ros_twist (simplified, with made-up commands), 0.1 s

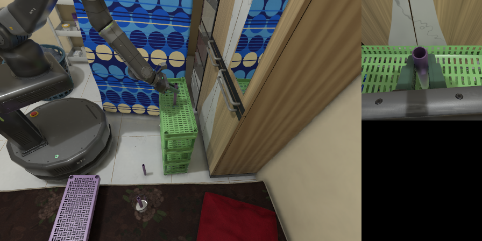R 556 -461 460, 71 -39 -58, -48 -88 0, 16. Camera 69 -959 1055, 47 43 -77, 73 -67 8

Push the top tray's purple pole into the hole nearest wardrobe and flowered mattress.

twist: {linear: {x: 0.003, y: -0.001, z: 0.009}, angular: {x: 0.00, y: 0.00, z: 0.00}}
gripper: {position: 0.000}
